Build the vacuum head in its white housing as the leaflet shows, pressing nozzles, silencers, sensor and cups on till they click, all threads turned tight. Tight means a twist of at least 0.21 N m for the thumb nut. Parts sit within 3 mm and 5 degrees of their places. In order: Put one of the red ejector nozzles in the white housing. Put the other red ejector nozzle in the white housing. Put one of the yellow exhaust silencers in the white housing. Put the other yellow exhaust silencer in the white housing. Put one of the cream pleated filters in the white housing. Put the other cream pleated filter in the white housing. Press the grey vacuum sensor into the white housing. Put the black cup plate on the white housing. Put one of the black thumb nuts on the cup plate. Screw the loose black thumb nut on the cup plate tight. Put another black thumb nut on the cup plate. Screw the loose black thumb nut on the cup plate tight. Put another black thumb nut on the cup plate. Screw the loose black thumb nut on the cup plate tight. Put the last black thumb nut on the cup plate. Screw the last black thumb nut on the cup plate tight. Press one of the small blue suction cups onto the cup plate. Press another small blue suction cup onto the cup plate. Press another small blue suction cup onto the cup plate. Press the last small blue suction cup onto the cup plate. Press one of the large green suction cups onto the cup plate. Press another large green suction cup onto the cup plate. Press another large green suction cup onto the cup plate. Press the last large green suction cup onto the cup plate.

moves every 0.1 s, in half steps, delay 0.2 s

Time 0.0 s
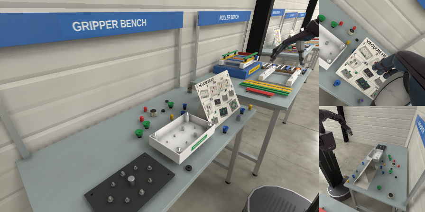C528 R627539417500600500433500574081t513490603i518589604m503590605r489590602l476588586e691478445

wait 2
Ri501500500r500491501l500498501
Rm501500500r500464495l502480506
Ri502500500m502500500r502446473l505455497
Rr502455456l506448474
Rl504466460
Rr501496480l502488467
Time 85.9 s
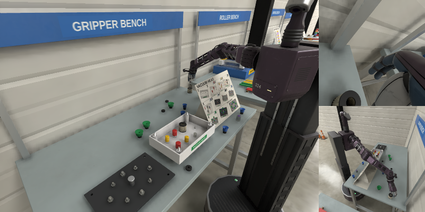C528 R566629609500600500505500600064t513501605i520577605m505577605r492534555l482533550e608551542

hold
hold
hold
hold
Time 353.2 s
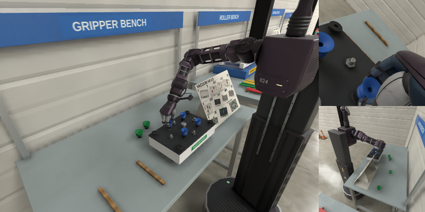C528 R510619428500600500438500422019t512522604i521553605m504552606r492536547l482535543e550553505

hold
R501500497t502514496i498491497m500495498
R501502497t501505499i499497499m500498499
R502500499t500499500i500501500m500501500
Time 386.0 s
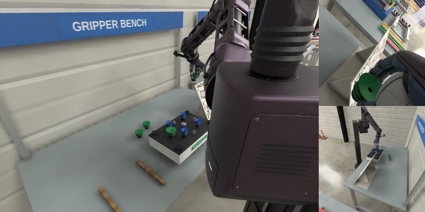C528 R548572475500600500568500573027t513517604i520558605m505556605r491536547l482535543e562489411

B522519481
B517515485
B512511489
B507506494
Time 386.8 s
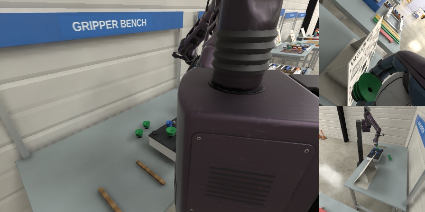C528 R547573465500600500574500567027t513517604i520558605m505556605r491536547l482535543e554489399

hold
hold
hold
hold
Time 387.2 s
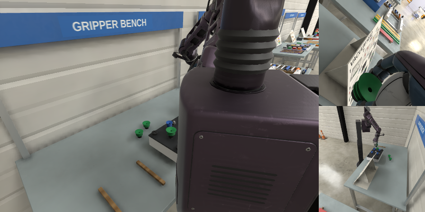C528 R547573465500600500574500567027t513517604i520558605m505556605r491536547l482535543e555489399

R500524485
R499550473
R500576461
R500592454499502502500
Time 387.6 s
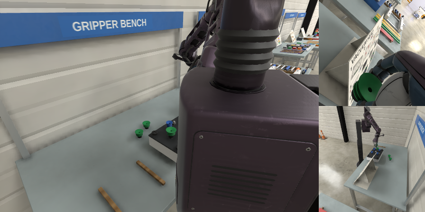C528 R547576464500600500574500568027t513517604i520558605m505556605r491536547l482535543e554489399

R501600451
R503598451
R501584457
R501564467
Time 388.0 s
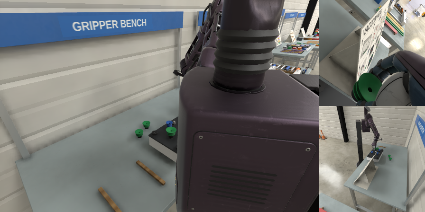C528 R547595455500600500574501567027t513517604i520558605m505556605r491536547l482535543e553495404

R499536479
hold
hold
hold
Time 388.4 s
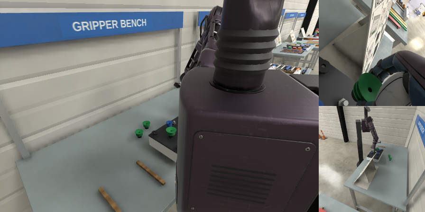C528 R548606449500600500574500567027t513517604i520558605m505556605r491536547l482535543e552503409

hold
hold
R500498500
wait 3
R498522493
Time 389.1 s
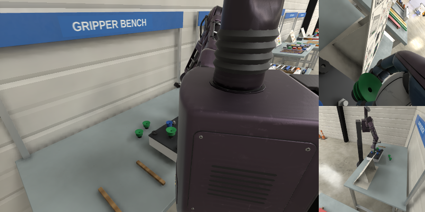C528 R548606450500600500574501567027t513517604i520558605m505556605r491536547l482535543e552503409

R496542491
R498548493
R499540498
R499530498
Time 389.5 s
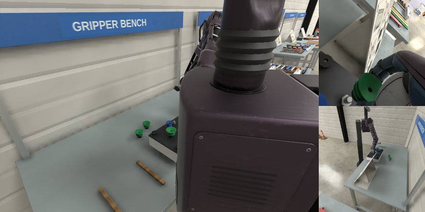C528 R548612449500600500574501567027t513517604i520558605m505556605r491536547l482535543e552507410

R499518496
R499514496
R499510498
R498506499
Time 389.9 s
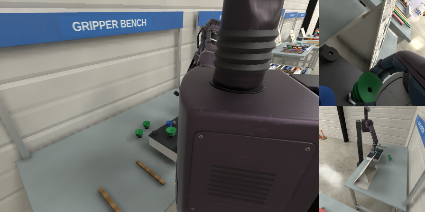C528 R548618448500600500574500567030t513516604i520559605m505557605r491536547l482535543e551512413

hold
hold
hold
R499500498t500508499i499496500m500496499
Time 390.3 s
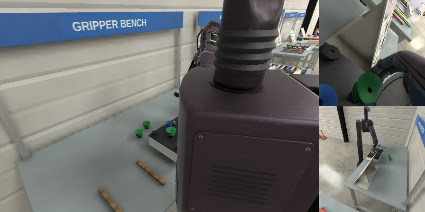C528 R548619449500600500574500567033t513514604i520560605m505558605r491536547l482535543e551514413

Rt500501500i500499500m500499500
Rt500498500i500502500m500502500
R499498498t500496500i500504500m500503500
R499496498t500491500i500510500m500514499r500500501l500500501
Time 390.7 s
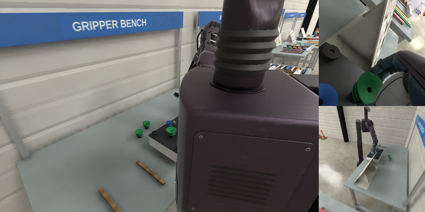C528 R548619449500600500574500567035t513512604i520561605m504559606r491536547l482535543e551514413

R499494498t500488500i500514500m500517499r500497503l501498502
R496490499t500492500i500510500m501513499r500498505l500498504
R494486498t500498500r500499503l500499503
R496480499r500500502l500500502
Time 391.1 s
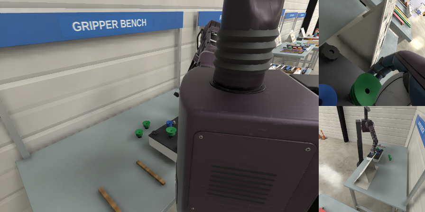C528 R548619448500600500574500567058t513503605i520573606m505573605r492534549l482534544e551514413

R499474498r500501503l500501503
R499476498
R499480498r500501503l500500501
R499488498r500500502l501500501
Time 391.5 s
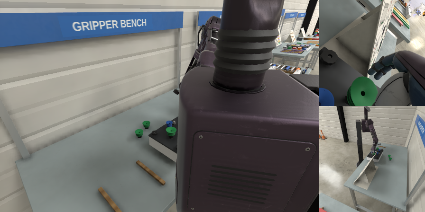C528 R547614449500600500574500567061t513502604i520575605m505576605r492534553l481534548e551510412

hold
Rr500499501
Rl500499501
hold
Rt500512500i500489500m500488500
hold
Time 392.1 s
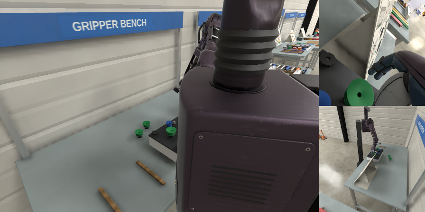C528 R547612449500600500574500567061t513503604i520575605m505576605r492534555l482533550e551508411

Rt500511500i500489500m500488500
Rt500510500i500489500m500489500
Rt500509500i500494500m500495500
Rt500503500i500494500m500495500
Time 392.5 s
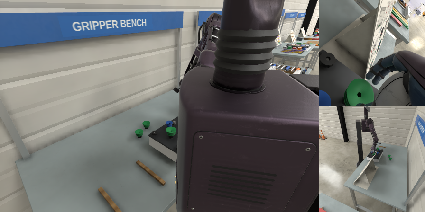C528 R547612449500600500574500567037t513514605i520564606m505564605r492534556l482533550e551508411

Rt500504500m500497500
Rt500508498i499494499m500495499r500500499
R500502500t500502500i499500500m500499500r500499500
R500508500i500501500r500500501
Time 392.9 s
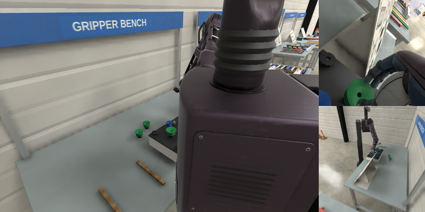C528 R547612449500600500574500567024t513520605i520556606m505557605r492534556l482533550e551508411

R500514500r500500501
R501516498
R499518498
R499526498
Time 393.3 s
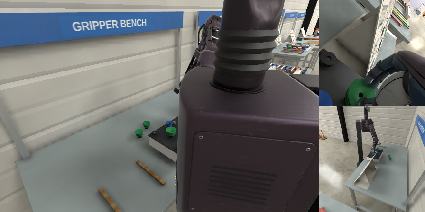C528 R548614449500600500574500567022t513522605i520556605m505557605r492534556l482533550e551510412

R499528498
hold
R498518499
R498506499i500502500
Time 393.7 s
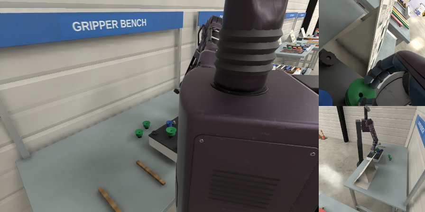C528 R548614449499600501574500567022t513522604i520556605m505556605r492534556l482533550e551511412

R499496498499502498500
R499486498
R497482495t500501500
R497486495i500499500
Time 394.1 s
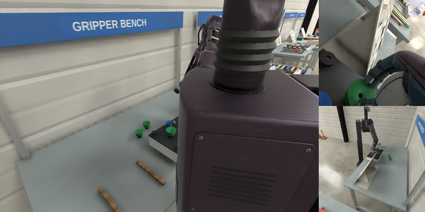C528 R548614449500600500575500566023t513521605i520557605m505557605r492534556l482533550e551510412

hold
hold
hold
R485482500500494500500t500494500i500506500m500506500
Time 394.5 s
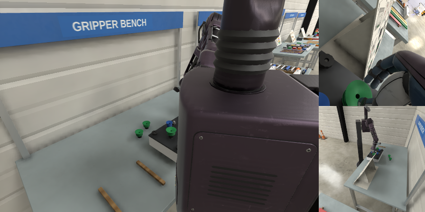C528 R548612449500600500575500566022t513522605i520557605m505557605r492534556l482533550e551508411

R468466504500486500500t500482500i500518500m500518500
R441474511500476500500t500477500i500523500m500522500
R421498518500466500500m500517500e497522510
R409518521500462500500
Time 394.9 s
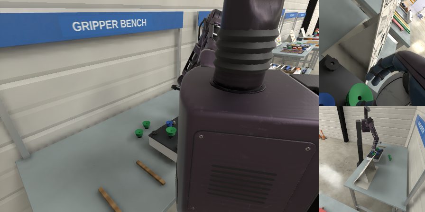C528 R543608450500600500570500571042t513512605i520567606m506567605r492534556l482533550e551506410

R409530523502460501500i500502500
R411536524502460501500
R413540524499460502500
R415542525499460502500
